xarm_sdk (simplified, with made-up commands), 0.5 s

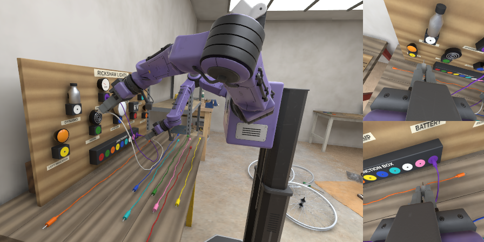R 563 -142 90, 76 -10 -64, -13 -99 0, 12. L 569 273 325, 76 6 -64, 8 -100 -1, 12. Base. Camera 191 827 435, 17 -96 -22, -98 -19 6
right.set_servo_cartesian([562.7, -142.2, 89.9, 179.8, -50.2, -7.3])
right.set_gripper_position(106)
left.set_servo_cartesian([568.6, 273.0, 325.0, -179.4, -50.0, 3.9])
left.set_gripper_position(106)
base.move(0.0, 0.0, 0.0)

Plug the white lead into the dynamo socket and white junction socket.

right.set_servo_cartesian([621.8, -109.4, 83.9, 180.2, -50.1, -1.2])
right.set_gripper_position(0)
left.set_servo_cartesian([637.5, 271.0, 323.3, -179.4, -50.5, -1.1])
left.set_gripper_position(0)
